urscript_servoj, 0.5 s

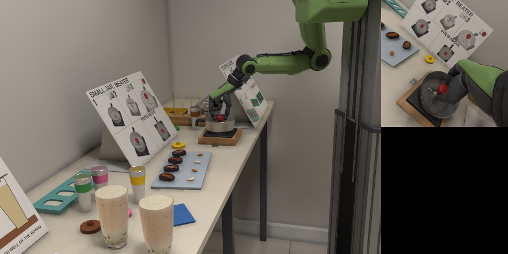R joints -25 17 119 -59 26, 351 -246 93, 0 0 -100, 97 -24 0, 13, tips 12 26 125, 18 64 125, 6 44 73, -10 41 64. Torso joints 905. Base. Camera 621 1272 510, -10 -95 -28, -99 11 -5
servoj([-0.4279, 0.2909, 2.0746, -1.0302, 0.4505])
rq_move(220)
set_thumb([0.012, 0.026, 0.125])
set_index([0.018, 0.064, 0.125])
set_middle([0.006, 0.044, 0.073])
set_ring([-0.010, 0.041, 0.064])
set_torso([0.905])
set_base([0.000, 0.000, 0.0000])

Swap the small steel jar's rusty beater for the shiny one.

servoj([-0.4272, 0.2919, 2.0762, -1.0337, 0.4519])
rq_move(201)
set_thumb([0.014, 0.022, 0.125])
set_index([0.016, 0.071, 0.125])
set_base([0.000, 0.000, -0.0001])
